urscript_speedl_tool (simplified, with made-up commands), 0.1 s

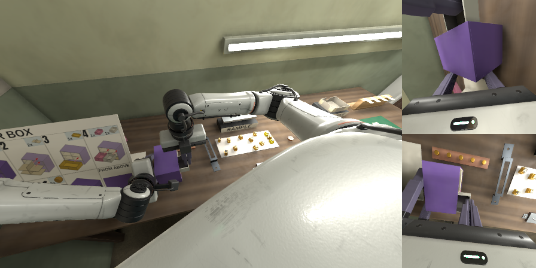R -52 457 254, 1 100 0, 97 -1 24, 2. L -191 500 259, -17 69 70, 16 72 -67, 70. Base. Camera 553, 0 76 65, 100 0 0

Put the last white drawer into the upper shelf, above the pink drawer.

right: speedl(in_tool([0.003, -0.010, 0.003, 0.00, 0.00, 0.00]), a=5)
right: rq_move(230)
left: speedl(in_tool([0.000, 0.000, 0.000, 0.00, 0.00, 0.00]), a=5)
left: rq_move(116)
set_base([0.000, 0.000, 0.00])
